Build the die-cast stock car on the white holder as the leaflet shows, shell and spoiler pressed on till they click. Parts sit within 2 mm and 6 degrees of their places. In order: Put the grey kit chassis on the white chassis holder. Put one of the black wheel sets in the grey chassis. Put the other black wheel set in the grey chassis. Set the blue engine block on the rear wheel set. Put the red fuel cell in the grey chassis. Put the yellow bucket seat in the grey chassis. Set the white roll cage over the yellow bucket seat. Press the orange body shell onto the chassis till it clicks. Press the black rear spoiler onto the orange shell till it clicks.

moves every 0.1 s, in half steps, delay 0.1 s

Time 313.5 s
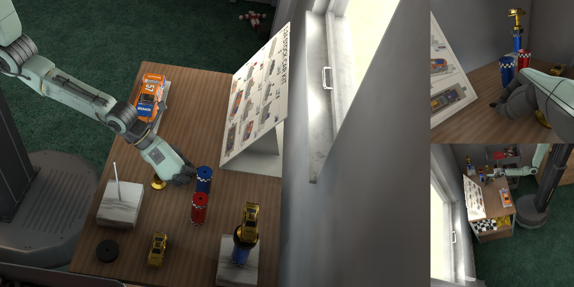C551 R512764436559576527542500409000t519547649i522565650m508553588r487549579e386703481

Rt501512496i502487495m500500496r500500496
Rm500500496r500500497
Rm500500496r500500497
Rm500500496r500500497
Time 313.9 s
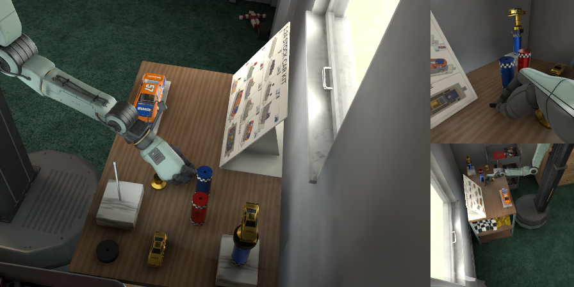C551 R512764436559576527542500409000t519548648i522565650m508552583r487549574e386703481

hold
Rm500500496r500501497
hold
Rm500501497r500501497
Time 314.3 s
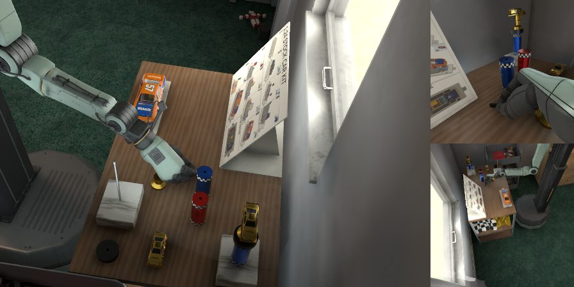C551 R512764436559576527542500409000t519548648i522565650m508552579r487549571e386703481

R500498500
R499484502498502499500m500501498r500501498
R497470508500506500500
R492472519500514500500
